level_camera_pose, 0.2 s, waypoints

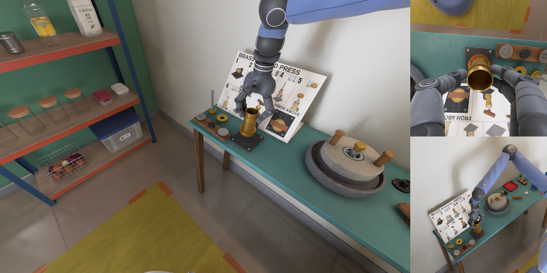R 181 418 537, -1 100 1, -72 -1 70, 49, tips 0 -36 176, 15 34 178, -15 36 178. Camera 570, -1 71 71, 100 1 0
R545604384499600501428499570049t500500500i500500500m500500500

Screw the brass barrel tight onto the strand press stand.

R545601385499600501429499571056t500495500i500506500m500504500
